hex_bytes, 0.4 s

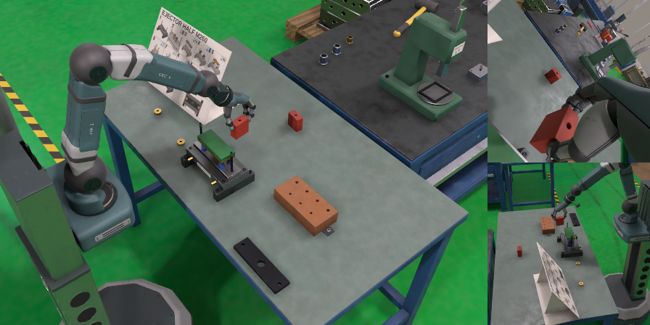R -21 1171 1297, 10 99 -10, 73 -1 68, 50, tips 15 14 124, 25 79 125, 7 79 126. Base. Camera 1411, 0 72 69, 100 1 0

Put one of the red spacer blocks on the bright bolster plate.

6C65437F383D7FE8FAA1D8147FF7F67F97F47F5800800800800800800
